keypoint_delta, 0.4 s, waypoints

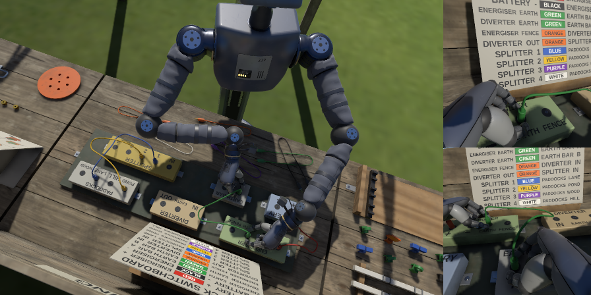R 158 1010 293, 48 77 -42, -64 -2 -77, 14, tips 16 27 124, 16 69 125, 7 43 66, -10 41 59, -21 39 53. L 193 1011 126, -65 75 13, 33 12 94, 15, tips 17 -27 124, 15 -69 126, 7 -45 66, -11 -42 59, -22 -41 53. Base. Camera 1081, 8 90 43, 100 -9 0

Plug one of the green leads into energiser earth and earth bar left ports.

R501500500501500503495500496t500499500i500500500m500500507r500499506l501500504 L507492496502501504499500496t497502501i500500500m499501507r501503505l501502505 B500500500
